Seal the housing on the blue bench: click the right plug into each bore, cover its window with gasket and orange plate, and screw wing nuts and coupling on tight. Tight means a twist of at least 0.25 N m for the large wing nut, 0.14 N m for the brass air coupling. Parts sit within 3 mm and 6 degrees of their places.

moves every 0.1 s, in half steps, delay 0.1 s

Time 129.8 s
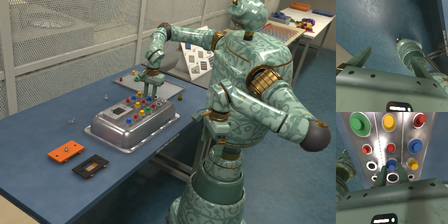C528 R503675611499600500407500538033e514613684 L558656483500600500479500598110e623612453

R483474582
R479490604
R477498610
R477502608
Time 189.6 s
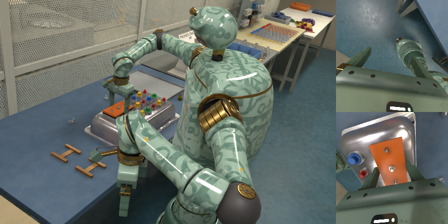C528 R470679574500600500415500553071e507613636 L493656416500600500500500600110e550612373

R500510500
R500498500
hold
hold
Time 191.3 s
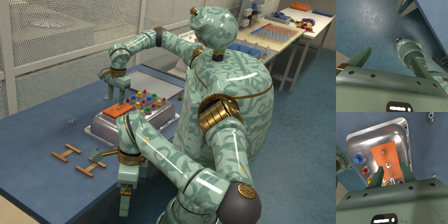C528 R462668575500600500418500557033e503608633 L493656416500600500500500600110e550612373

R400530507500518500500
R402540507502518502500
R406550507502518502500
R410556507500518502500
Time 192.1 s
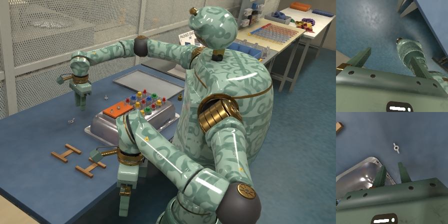C528 R423687577501600500436501577034e485620609 L493656416500600500500500600110e550612373

R472552504
R488546502
R498528502500500502500
hold
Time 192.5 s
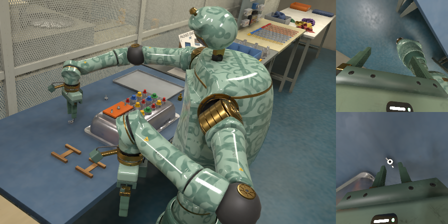C528 R418698577500600500439500579034e483625604 L493656416500600500500500600110e550612373

R500500500
hold
hold
R502500500
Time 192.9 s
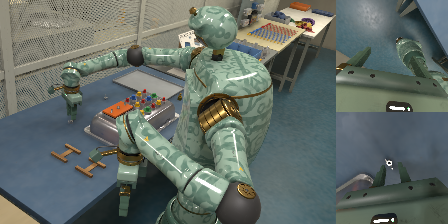C528 R418698577500600500439500579034e483625604 L493656416500600500500500600110e550612373

R502504498500502500500
R502506494500504500500
R502508492500504500500
R502508492500504500500
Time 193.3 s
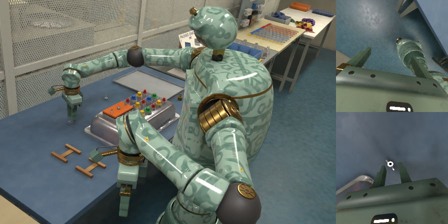C528 R418699576500600500440500580034e483626603 L493656416500600500500500600110e550612373

R502510494
R502510498
R500510500
R500510502
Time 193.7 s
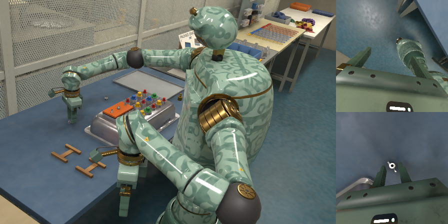C528 R418702575500600500441500581034e483627602 L493656416500600500500500600110e550612373

R500510500
R502512500
R502512500
R500510500
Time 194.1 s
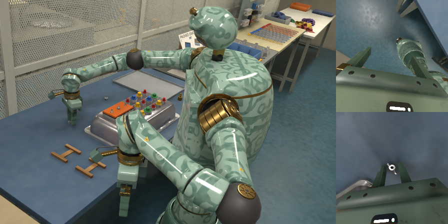C528 R418704576500600500441500581034e483629602 L493656416500600500500500600110e550612373

R500510500
R500510500
R500500500
hold
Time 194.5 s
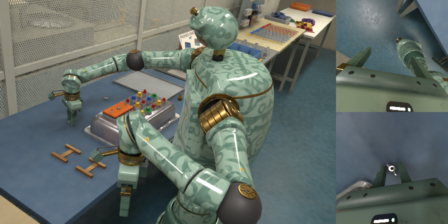C528 R418705575500600500441500581034e483629601 L493656416500600500500500600110e550612373

hold
hold
hold
hold
R502500500500500500475
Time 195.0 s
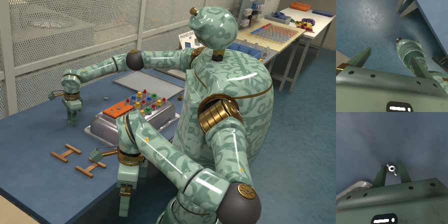C528 R418705575500600500441500581034e483629601 L493656416500600500500500600110e550612373

R502498500
hold
hold
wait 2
R500472500
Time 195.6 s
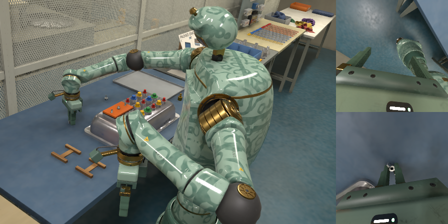C528 R418705575500600500441500581015e483629601 L493656416500600500500500600110e550612373

R502442500500502500500
R518422496500506500500
R538418490500512500500
R560418485500522498500
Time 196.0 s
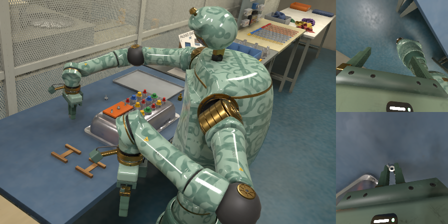C528 R420693575499600500444499583015e485621609 L493656416500600500500500600110e550612373

R578422481498528498500
R588426477498530498500
R592430475500530496500
R598442475500532496500
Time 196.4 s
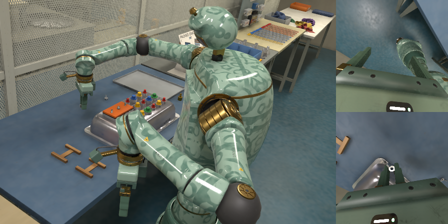C528 R436677571498600500461499592015e492613621 L493656416500600500500500600110e550612373

R604456473500532496500
R604472473500530498500
R598486475500528498500
R566510483500518496500
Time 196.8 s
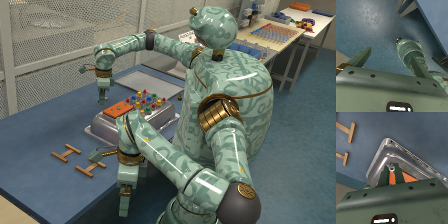C528 R457669566499600500482499598015e498612628 L493656416500600500500500600110e550612373

R532528492
R512524496
R504508498498500500500
R502500500
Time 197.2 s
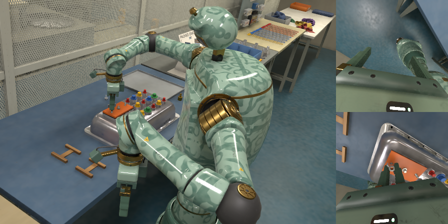C528 R464672564500600500487500599015e498614628 L492656416500600500500500600110e550612373

hold
hold
hold
R502500500
hold
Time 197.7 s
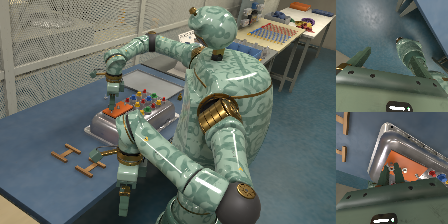C528 R464672564500600500488500599015e498614628 L493656416500600500500500600110e550612373

R502504500
R502508500
R502512500
R500512500
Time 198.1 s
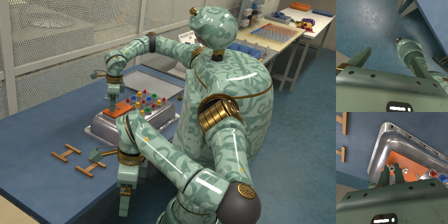C528 R464674564500600500488500599015e499615628 L493656416500600500500500600110e550612373

R500510500
R500510500
R502510500
R502512500
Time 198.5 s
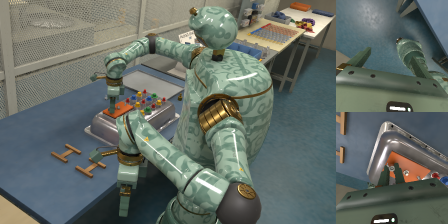C528 R464676564500600500488500599015e499616628 L493656416500600500500500600110e550612373

R500500500
hold
hold
hold
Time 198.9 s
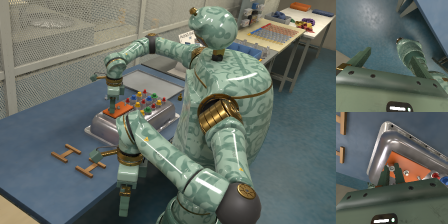C528 R464676564500600500488500599015e498616628 L493656416500600500500500600110e550612373

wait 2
R502498502502546500500
R502498502502592500500
R500498500502612500500
R500498502502614500500
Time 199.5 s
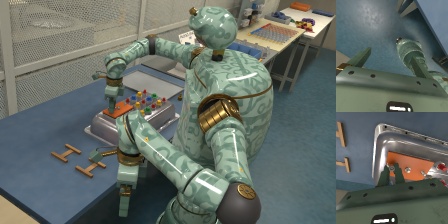C528 R464676564500600500530500595015e499619628 L493656416500600500500500600110e550612373

R500498502502614500500
R502498502502608500531
R502498502502566500500
hold
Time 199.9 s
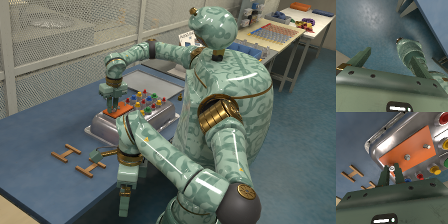C528 R464676564500600500588500547015e499624628 L493656416500600500500500600110e550612373

R502498502500500500500
R502496498
R498488482500494500500
R494480466502490500500
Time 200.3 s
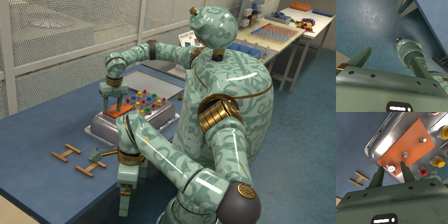C528 R464675564500600500590500544046e499623627 L493656416500600500500500600110e550612373

R490484460500486500500
R488492464500484500500
R482498474500484500500
R476498482500484500500
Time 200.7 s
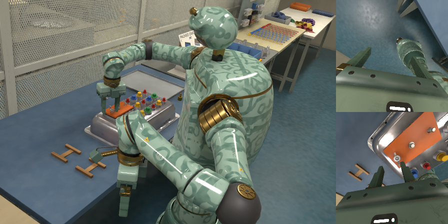C528 R462673556500600500585500553046e493622621 L493656416500600500500500600110e550612373

R472500494500484500500
R472500506498484502500
R474500518498486502500
R478500524500486500500
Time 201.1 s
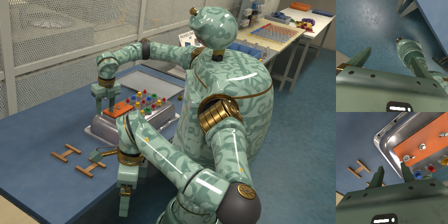C528 R457673555500600500578500562046e492621619 L493656416500600500500500600110e550612373

R484500528500484500500
R492500530500484502500
R508500528500484502500
R520500524500484500500
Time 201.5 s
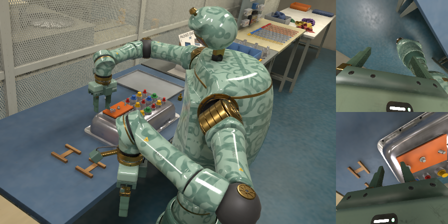C528 R454673561500600500571500571046e494620623 L493656416500600500500500600110e550612373

R530500518500484498500
R536500510500484498500
R538498498500484500500
R536498484500484500500
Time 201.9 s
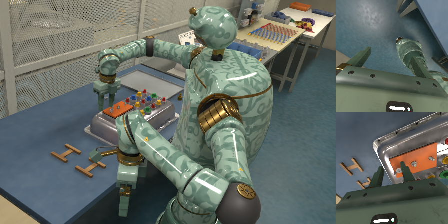C528 R460673564500600500562501578046e497619627 L492656416500600500500500600110e550612373

R534500476502486498500
R530500472500486498500
R518498470500484500500
R506500468500484500500
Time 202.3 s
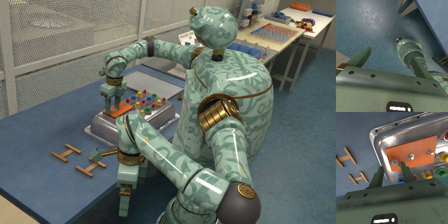C528 R466673559500600500553500585046e496619625 L493656416500600500500500600110e550612373

R494500468500484500500
R484500472500486500500
R476498482498486500500
R474498494498486500500
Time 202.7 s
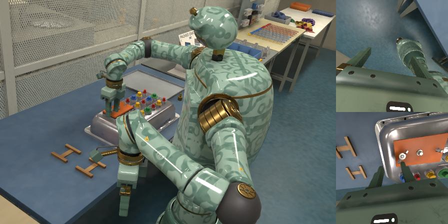C528 R464673553500600501543499590046e492619620 L493656416500600500500500600110e550612373

R482498502500490500500
R492500502500496502500
hold
hold
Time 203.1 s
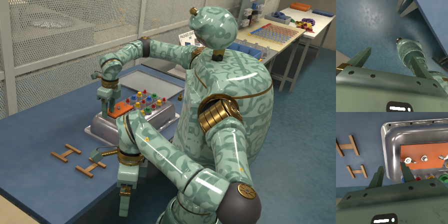C528 R461673553500600500538500593046e491619619 L493656416500600500500500600110e550612373

R486500504500494500500
R474500508500488500500
R472500516500484502500
R482500524500484502500
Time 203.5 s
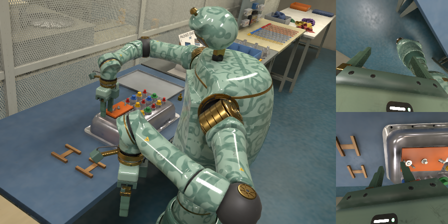C528 R458673554500600500533500595046e491618619 L493656416500600500500500600110e550612373

R496498530500484500500
R508498530500484500500
R518498528500484500500
R528500524500484500500
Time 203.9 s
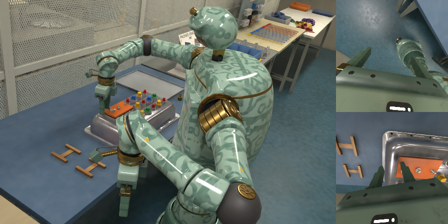C528 R458673559500600500521500598045e494617623 L493656416500600500500500600110e550612373

R536500512500484500500
R542500500500484500500
R542500494502486498500
R540500490502486498500
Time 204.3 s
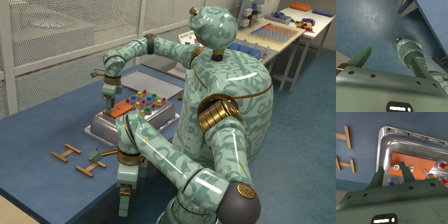C528 R464673561499600500510500600046e497616627 L492656416500600500500500600110e550612373

R530500482500484498500
R518500472500484498500
R508500468500486500500
R500498468498484500500
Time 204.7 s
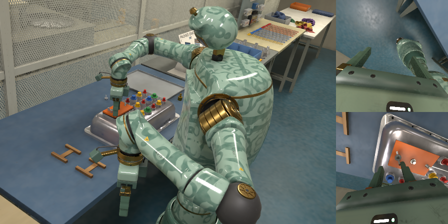C528 R470674557500600501499499600046e495616624 L493656416500600500500500600110e550612373

R488498474498484500500
R476500484500484500500
R470500492500484500500
R468500496500486500500
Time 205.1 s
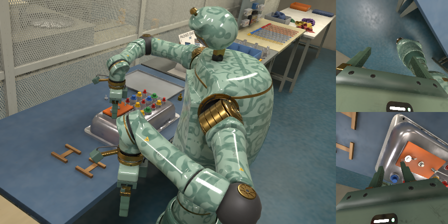C528 R467674553500600501487499599046e491616620 L493656416500600500500500600110e550612373

R470500504498486502500
R474500514498484502500
R484500526500484500500
R492500532500484500500
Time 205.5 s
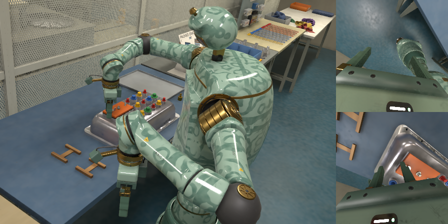C528 R461674554500600500476500597046e491615620 L493656416500600500500500600110e550612373

R504498532500484502500
R516498532500484502500
R530500526500484500500
R538500518500486498500
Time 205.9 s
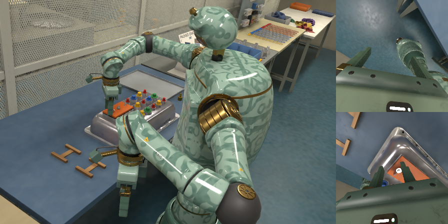C528 R462674560499600500465500594046e496614626 L493656416500600500500500600110e550612373

R540500512502486498500
R538498508502484500500
R534498496500484500500
R528500482500486498500
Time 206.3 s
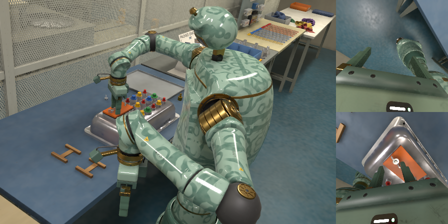C528 R470674562499600500454499589046e499613629 L493656416500600500500500600110e550612373

R520500472500486498500
R514500468500484498500
R500500472500484500500
R486500476498484500500
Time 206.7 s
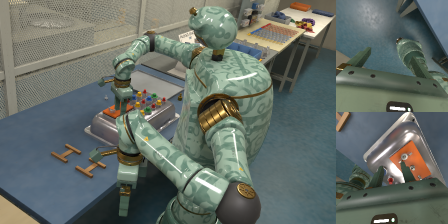C528 R473674557500600501445500583046e495613625 L493656416500600500500500600110e550612373

R476500480498484500500
R472500480498484500500
R470498490500484502500
R472498504500484502500
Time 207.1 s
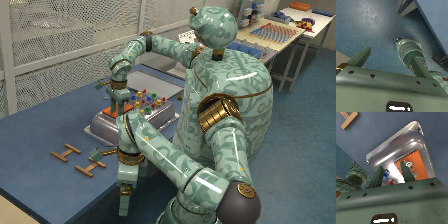C528 R469674553500600500436500577046e492613621 L493656416500600500500500600110e550612373

R474498518500484500500
R480500526500486500500
R490500532500486502500
R502500534500484502500
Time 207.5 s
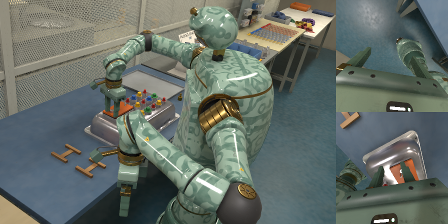C528 R464674557500600500428500569046e494611623 L493656416500600500500500600110e550612373

R514500534500484500500
R520500532500486500500
R506500522500492500500
R488500510
